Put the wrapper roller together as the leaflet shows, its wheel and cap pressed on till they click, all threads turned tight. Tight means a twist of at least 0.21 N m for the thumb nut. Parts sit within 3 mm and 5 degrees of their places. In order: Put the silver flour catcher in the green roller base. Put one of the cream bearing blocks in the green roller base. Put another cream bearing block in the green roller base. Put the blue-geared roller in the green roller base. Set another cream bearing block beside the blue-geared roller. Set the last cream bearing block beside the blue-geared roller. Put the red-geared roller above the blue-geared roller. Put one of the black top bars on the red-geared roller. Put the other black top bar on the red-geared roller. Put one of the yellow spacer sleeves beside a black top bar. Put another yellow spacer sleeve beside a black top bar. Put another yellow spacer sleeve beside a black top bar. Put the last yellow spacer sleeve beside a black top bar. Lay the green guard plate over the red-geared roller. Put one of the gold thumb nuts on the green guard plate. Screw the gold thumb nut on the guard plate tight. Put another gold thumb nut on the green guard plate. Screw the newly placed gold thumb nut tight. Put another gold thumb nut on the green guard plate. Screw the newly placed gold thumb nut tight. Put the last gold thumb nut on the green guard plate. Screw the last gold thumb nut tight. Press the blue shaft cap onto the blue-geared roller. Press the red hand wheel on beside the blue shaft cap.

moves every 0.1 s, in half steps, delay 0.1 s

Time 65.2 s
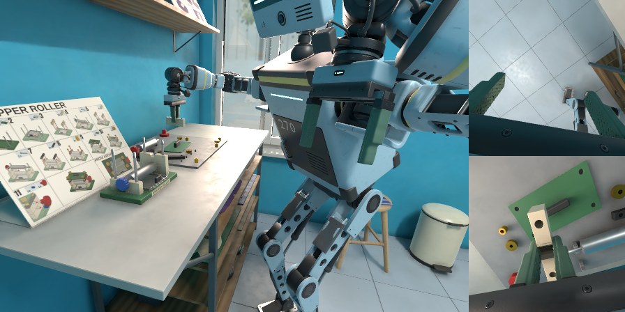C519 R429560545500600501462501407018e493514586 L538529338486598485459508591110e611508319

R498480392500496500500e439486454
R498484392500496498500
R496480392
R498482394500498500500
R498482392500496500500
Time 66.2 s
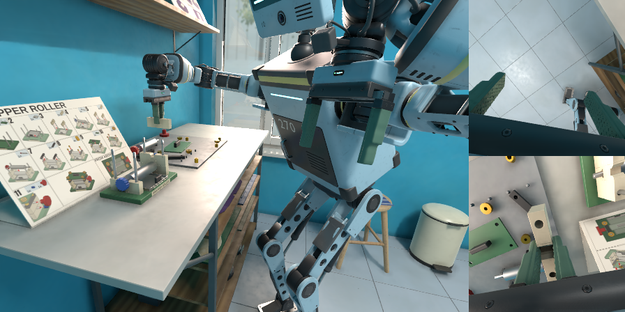C519 R426550486500600501468501405018e463507552 L538529338486598485459508591110e610508319

R498482392
R498484394500496500500
R498484392
R498484392500498502500
R498486392500496502500
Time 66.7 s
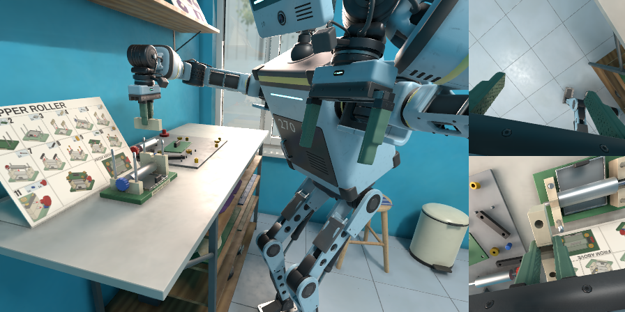C519 R425546456500600501471501404018e455503525 L538529338486598485459508591110e610508319

R496490392
R496494392498498500500
R499496400498498500500
R498502414
R497516442500498502500
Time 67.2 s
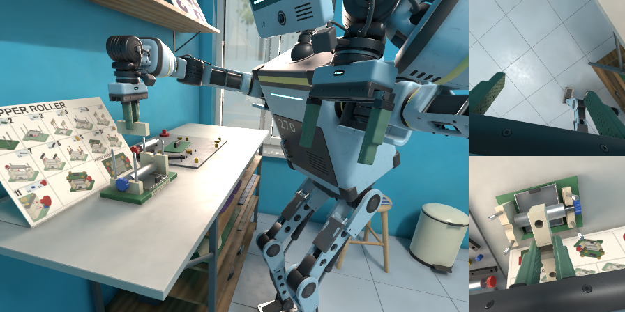C519 R424543427501600501473501404018e457501494 L538529338486598485459508591110e610508319

R497526472
R497520492
hold
hold
hold
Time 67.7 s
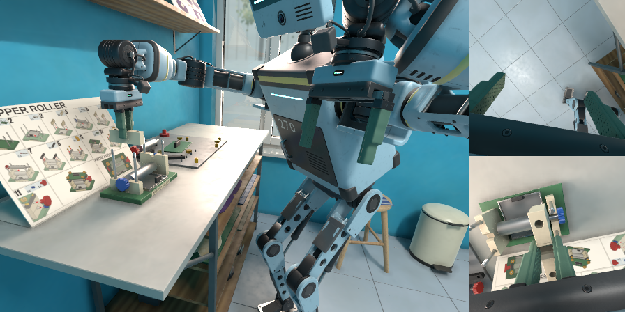C519 R423547419500600501474501403018e460503485 L538529339486598485459508591110e610508319

R493500487
R488502475498500500500
R492514479
R497524492
R498524500
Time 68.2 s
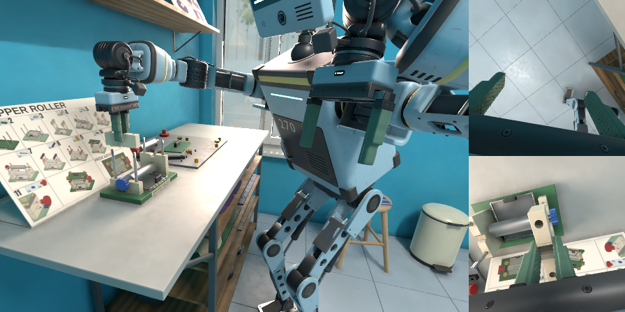C519 R422550415500600501474501403018e462503480 L538529338486598485459508591110e610508319

R498518502
R500520500
R502522500
R500522500
R500518500
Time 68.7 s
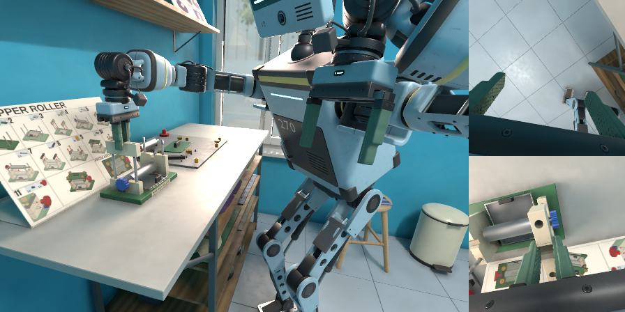C519 R422556415499600501474500403018e462507480 L538529338486598485459508591110e610508319

hold
R500502500
hold
hold
R500518500
R500540500
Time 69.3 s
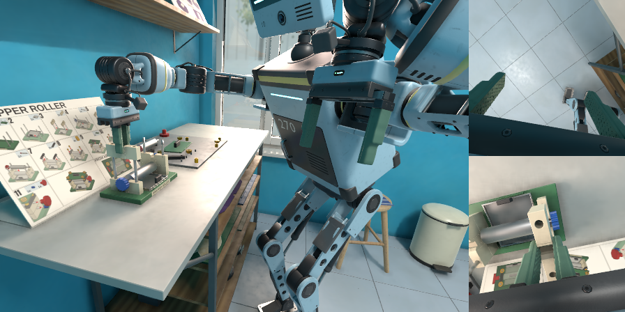C519 R421558415500600500474500403018e461508481 L538529338486598485459508591110e610508319

R500558500
R500564500
R500560500
R500546498
R500524498
